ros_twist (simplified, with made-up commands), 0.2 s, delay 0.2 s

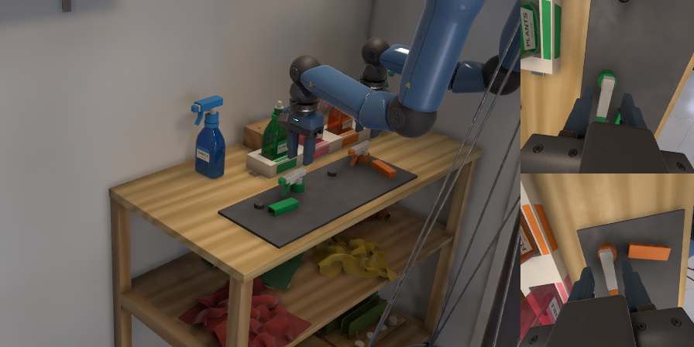R 446 -127 104, 0 -6 -100, -100 1 0, 40. L 449 151 104, 0 -6 -100, -100 0 0, 40. Base. Camera -515 1377 828, 59 -67 -45, -72 -69 7

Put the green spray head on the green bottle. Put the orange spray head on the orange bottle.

right_twist: {linear: {x: 0.002, y: -0.004, z: -0.079}, angular: {x: 0.03, y: -0.02, z: 0.04}}
right_gripper: {position: 0.009}
left_twist: {linear: {x: 0.000, y: 0.004, z: -0.078}, angular: {x: 0.01, y: -0.05, z: -0.04}}
left_gripper: {position: 0.009}
cmd_vel: {linear: {x: 0.000, y: 0.000}, angular: {z: 0.00}}
